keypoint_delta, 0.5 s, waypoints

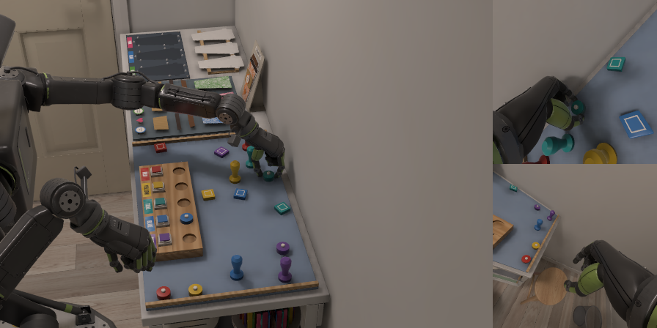R -209 1017 953, 1 100 0, 100 -1 4, 27, tips 15 18 125, 15 76 126, 7 44 74, -10 40 66, -22 39 60. L 76 1218 1491, 1 100 0, -100 1 9, 17, tips 15 -24 124, 15 -69 126, 6 -44 74, -10 -40 66, -21 -40 59. Base. Camera 2046, 1 62 78, 100 -1 0

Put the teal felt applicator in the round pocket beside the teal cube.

R500500500495500499504500500t500499500i500500500m500500499r500500499l500499499 L500499502516500496482501498t502485496i502516496m500500497r500500498l500500497 B501500500
